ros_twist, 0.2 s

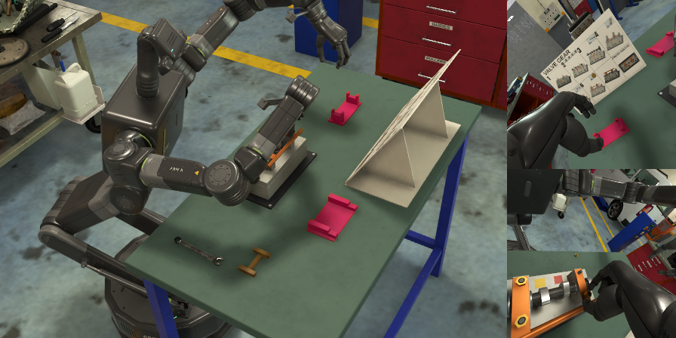R 484 20 992, 0 0 -100, -43 90 0, 9, tips 15 30 124, 15 65 125, 6 44 74, -10 41 66, -21 39 59. L 567 284 1062, 0 0 -100, -93 37 0, 46, tips 14 -16 125, 24 -76 125, 6 -77 125, -10 -40 66, -21 -39 59. Camera 797 -1372 2119, -22 71 -67, 97 23 -7

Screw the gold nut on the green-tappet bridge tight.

right_twist: {linear: {x: -0.004, y: 0.001, z: 0.000}, angular: {x: 0.00, y: 0.01, z: -0.03}}
right_gripper: {position: 0.006}
right_thumb: {thumb_x: -0.001, thumb_y: 0.021, thumb_z: 0.000}
right_index: {index_x: 0.001, index_y: -0.016, index_z: 0.001}
right_middle: {middle_x: 0.000, middle_y: 0.000, middle_z: 0.000}
right_ring: {ring_x: 0.000, ring_y: 0.000, ring_z: 0.000}
right_little: {little_x: 0.000, little_y: 0.000, little_z: 0.000}
left_twist: {linear: {x: 0.001, y: 0.002, z: -0.001}, angular: {x: 0.00, y: 0.00, z: 0.00}}
left_gripper: {position: 0.046}
left_thumb: {thumb_x: 0.000, thumb_y: 0.000, thumb_z: 0.000}
left_index: {index_x: 0.000, index_y: 0.000, index_z: 0.000}
left_middle: {middle_x: 0.000, middle_y: 0.000, middle_z: 0.000}
left_ring: {ring_x: 0.000, ring_y: 0.000, ring_z: 0.000}
left_little: {little_x: 0.000, little_y: 0.000, little_z: 0.000}
